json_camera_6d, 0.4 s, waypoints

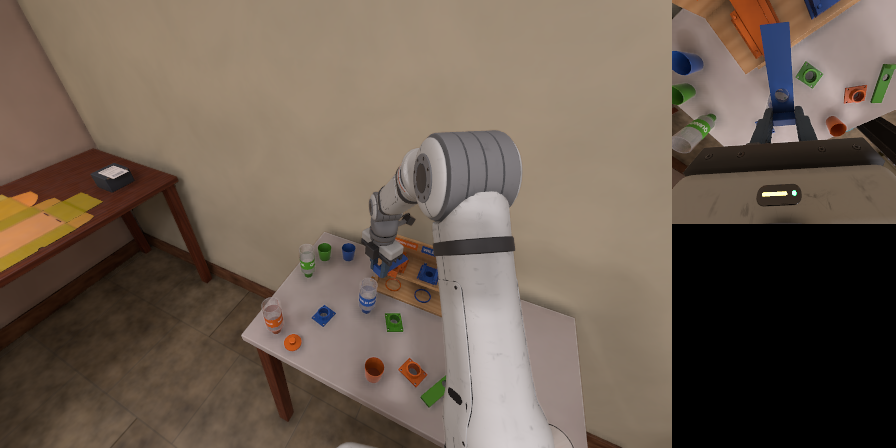R 122 128 867, 1 76 65, 60 51 -62, 30. Base. Camera 856, 0 -76 -65
{"arm": {"position": [0.122, 0.128, 0.867], "rotation": [0.799, -0.398, 0.451, 0.601, 0.510, -0.615], "gripper": 0.030}, "base": [0.000, 0.000, 0.000]}

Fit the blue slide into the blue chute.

{"arm": {"position": [0.232, 0.143, 0.863], "rotation": [0.535, -0.558, 0.635, 0.845, 0.337, -0.415], "gripper": 0.025}, "base": [0.000, 0.000, 0.000]}
